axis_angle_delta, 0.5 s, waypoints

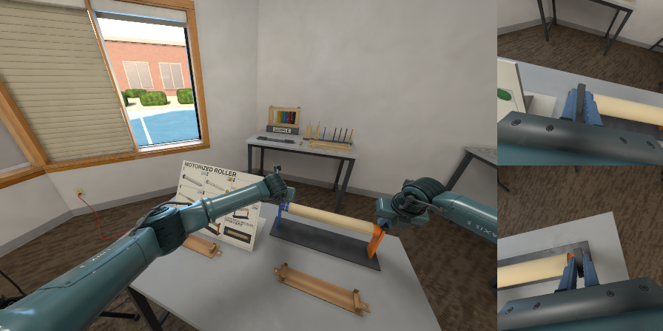R 603 -385 173, 41 -11 -91, -24 -97 1, 13. L 679 -35 191, 71 -18 -68, -24 -97 0, 13. Base. Camera 120 13 608, 88 14 -45, 15 -99 0

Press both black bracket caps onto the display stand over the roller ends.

right position: 0.0 0.0 0.4; rotation: -0.67 -0.24 0.70 0.7; gripper: 0.0
left position: 0.8 -0.1 -1.4; rotation: -0.79 -0.60 -0.13 0.8; gripper: 0.2
base: 0.0 0.0 0.0
